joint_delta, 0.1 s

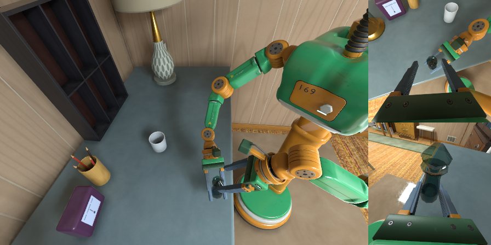R joints 50 34 -85 66 -27 20 -100, 471 -29 850, 44 76 -48, 87 -49 2, 41. L joints 56 16 -44 93 -124 83 -6, 456 -23 993, 33 -52 -79, -85 -52 -1, 62. Torso joints 831. Camera 647 114 1490, -33 -60 -73, -81 57 -10

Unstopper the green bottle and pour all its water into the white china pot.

R501501499502500499501490 L498501499504499500502500
